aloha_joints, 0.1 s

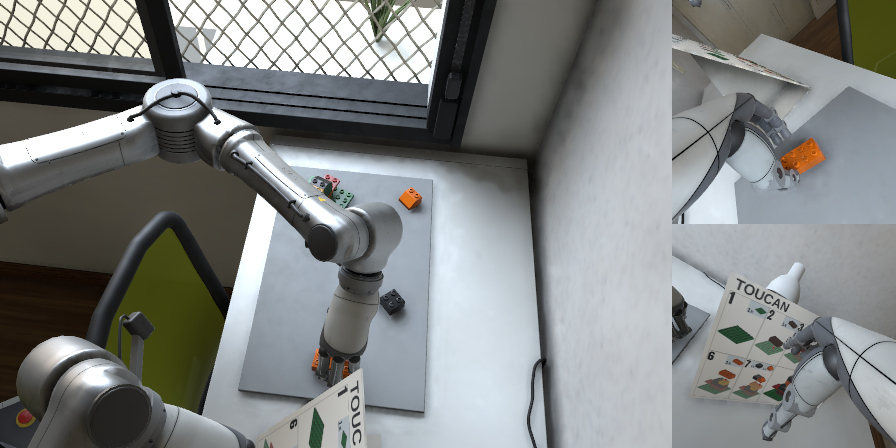R joints 99 27 -62 88 -116 96 -103, 601 99 1030, 0 0 -100, 100 0 0, 104, tips 9 -10 133, 25 112 135, 7 113 135, -11 113 131. L joints 58 68 -52 86 116 -72 -62, 651 351 835, 0 0 -100, -8 100 0, 44, tips 14 -20 134, 26 -81 135, 7 -80 135, -11 -44 71. Torso joints 605. Base. Camera 773 -36 1764, -18 55 -81, 94 33 1
[1.006, 1.182, -0.901, 1.502, 2.027, -1.264, -1.076, 0.42, 0.014, -0.020, 0.134, 0.026, -0.081, 0.135, 0.007, -0.080, 0.135, -0.011, -0.044, 0.071, 1.722, 0.477, -1.083, 1.528, -2.026, 1.668, -1.804, 1.00, 0.009, -0.010, 0.133, 0.025, 0.112, 0.135, 0.007, 0.113, 0.135, -0.011, 0.113, 0.131, 0.605, 0.000, 0.000, 0.000]

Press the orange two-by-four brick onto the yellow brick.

[1.002, 1.173, -0.916, 1.489, 2.020, -1.253, -1.078, 0.43, 0.013, -0.020, 0.134, 0.025, -0.081, 0.135, 0.007, -0.080, 0.135, -0.011, -0.043, 0.071, 1.718, 0.476, -1.086, 1.531, -2.030, 1.666, -1.800, 1.00, 0.009, -0.010, 0.133, 0.025, 0.112, 0.135, 0.007, 0.113, 0.135, -0.011, 0.113, 0.131, 0.608, 0.000, 0.000, 0.000]
